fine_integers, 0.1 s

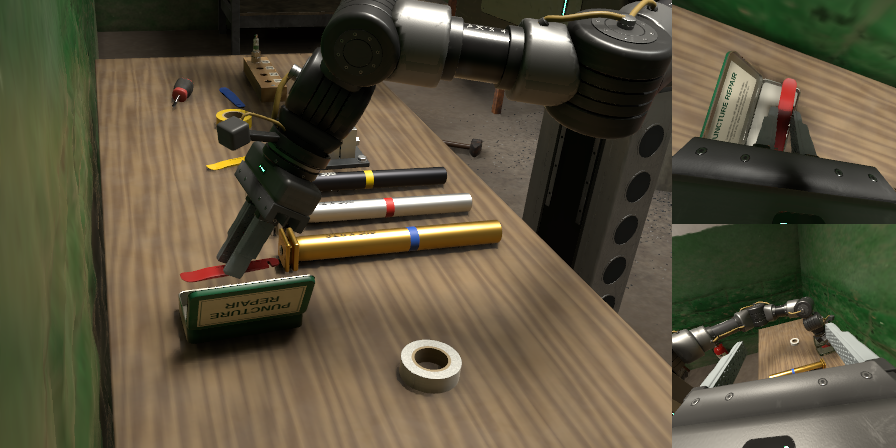R 400 -24 441, 37 91 -19, 93 -37 5, 110. L 734 232 68, 50 -5 -86, -13 -99 -1, 18. Camera 1008 879 511, -46 -74 -49, -86 50 6
40034,-2400,44122,-16317,-11570,-13958,11000,73437,23244,6843,30056,-2017,8195,1837

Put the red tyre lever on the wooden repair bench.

40046,-2340,44122,-16323,-11576,-13953,11000,73424,23237,6928,30061,-1993,8175,1374
